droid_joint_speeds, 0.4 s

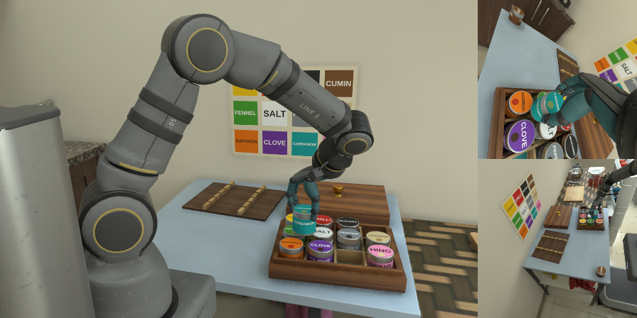R joints 54 23 4 102 38 68 -120, 373 -226 124, 0 0 -100, 64 77 0, 43, tips 12 9 105, 18 65 105, 3 66 105. Torso joints 517. Base. Camera -365 -323 478, 91 29 -30, 29 -95 -3

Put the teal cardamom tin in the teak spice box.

[0.22, 0.42, -0.12, -0.63, -0.08, 0.33, -0.11, 0.65, 0.000, 0.000, 0.000, 0.000, 0.000, 0.000, 0.000, 0.000, 0.000, 0.000, 0.000, 0.000, 0.000]
